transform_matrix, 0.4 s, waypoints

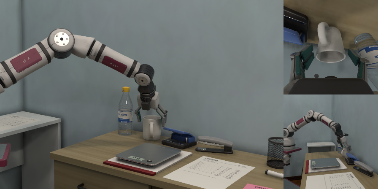R 500 -715 842, 43 -25 -87, 51 86 1, 100. Camera -1335 -274 1291, 96 -21 -17, -21 -98 2
matrix: -0.749 0.505 0.429 0.500 0.441 0.863 -0.246 -0.715 -0.495 0.005 -0.869 0.842; gripper: 0.100

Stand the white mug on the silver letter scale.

matrix: -0.748 0.506 0.429 0.507 0.442 0.862 -0.247 -0.720 -0.495 0.004 -0.869 0.826
